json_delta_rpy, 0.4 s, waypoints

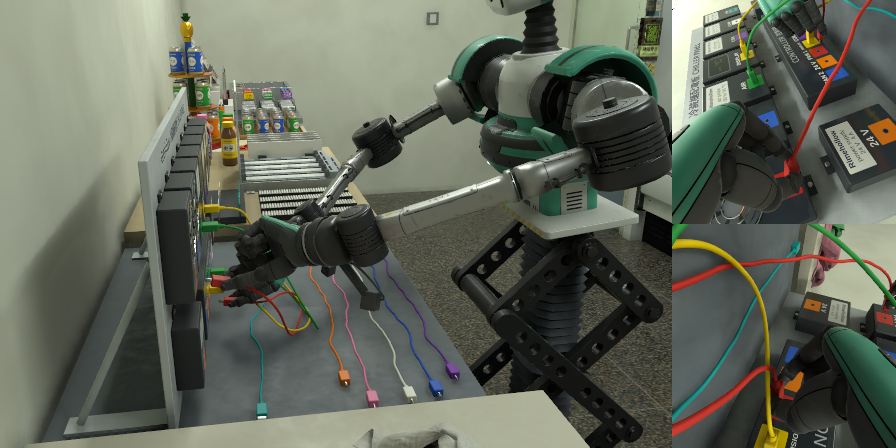R 638 74 825, 87 1 -50, 0 100 1, 4, tips 17 34 125, 15 60 126, 6 45 62, -10 43 56, -22 42 51. L 642 311 968, 92 -1 -40, 1 100 -1, 4, tips 17 -33 124, 16 -59 126, 7 -45 63, -10 -43 56, -22 -42 51. Base. Camera 626 1168 1336, -15 -93 -32, -99 16 -1

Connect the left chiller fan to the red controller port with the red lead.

{"right": {"position": {"x": 8.2, "y": -0.7, "z": 6.3}, "rotation": {"roll": -0.8, "pitch": 0.1, "yaw": 1.8}, "grip": 0.00, "thumb": {"thumb_x": 0.7, "thumb_y": 10.4, "thumb_z": -3.1}, "index": {"index_x": 1.0, "index_y": -10.0, "index_z": -2.9}, "middle": {"middle_x": 0.0, "middle_y": 0.1, "middle_z": 0.0}, "ring": {"ring_x": 0.2, "ring_y": -0.1, "ring_z": 0.1}, "little": {"little_x": 0.6, "little_y": -0.4, "little_z": 0.3}}, "left": {"position": {"x": 6.7, "y": 0.1, "z": 4.9}, "rotation": {"roll": 1.8, "pitch": 0.6, "yaw": -5.9}, "grip": 0.01, "thumb": {"thumb_x": -1.0, "thumb_y": -9.0, "thumb_z": -2.0}, "index": {"index_x": 2.0, "index_y": 10.9, "index_z": -3.2}, "middle": {"middle_x": 0.0, "middle_y": -0.1, "middle_z": 0.0}, "ring": {"ring_x": -0.2, "ring_y": 0.0, "ring_z": 0.0}, "little": {"little_x": 0.7, "little_y": 1.0, "little_z": 1.1}}, "base": {"forward": 0.5, "left": 0.1, "turn_left": 0.0}}
